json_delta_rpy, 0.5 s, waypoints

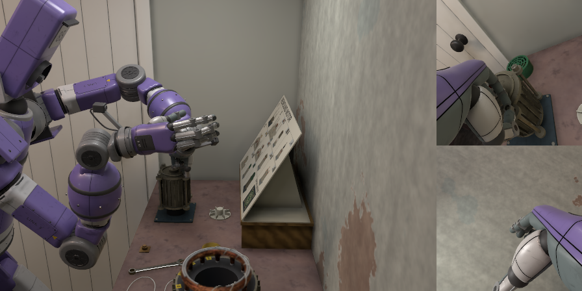R 544 -237 490, 83 53 18, 52 -85 10, 96, tips 15 -12 123, 21 106 124, 4 106 125, -13 107 122. L 512 181 162, -2 6 -100, 30 -95 -6, 2, tips 17 -34 106, 18 -57 108, 7 -44 63, -10 -43 55. Base. Camera 525 -1099 747, 7 93 -35, 100 -8 0

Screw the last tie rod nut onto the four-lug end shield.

{"right": {"position": {"x": 0.4, "y": -0.1, "z": -0.5}, "rotation": {"roll": 0.0, "pitch": 0.1, "yaw": -0.2}, "thumb": {"thumb_x": -0.1, "thumb_y": 0.1, "thumb_z": 0.0}}, "left": {"position": {"x": 1.5, "y": 2.7, "z": -2.2}, "rotation": {"roll": -0.1, "pitch": 0.5, "yaw": -33.9}, "grip": 0.00, "thumb": {"thumb_x": 0.8, "thumb_y": -6.1, "thumb_z": -2.8}, "index": {"index_x": 1.0, "index_y": 7.5, "index_z": -4.0}, "middle": {"middle_x": 0.0, "middle_y": 0.0, "middle_z": -0.1}, "ring": {"ring_x": 0.0, "ring_y": 0.0, "ring_z": -0.1}}, "base": {"forward": 0.4, "left": -0.2, "turn_left": 0.0}}
